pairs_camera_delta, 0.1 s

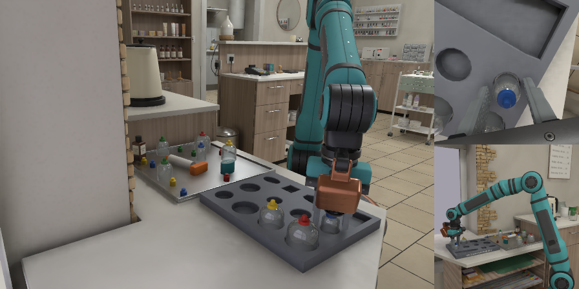R 225 149 649, -2 95 30, 95 12 -30, 44. Camera 1096, 2 -95 -30

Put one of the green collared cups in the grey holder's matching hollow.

position x=+1 y=-38 z=-12 rotation rx=-0.1 ry=+0.0 rz=+0.0
